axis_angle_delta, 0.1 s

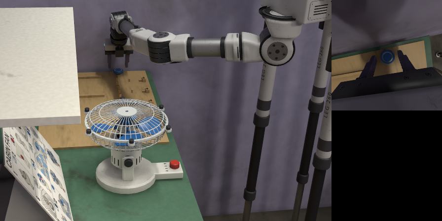R 457 -671 50, -12 -31 -94, -94 34 1, 58. Base. Camera 1358 1205 930, -46 -76 -46, -87 50 4

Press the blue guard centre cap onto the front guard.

position: 0.0 0.1 -1.2; rotation: -0.44 -0.90 0.03 0.2
base: 0.0 0.0 0.0
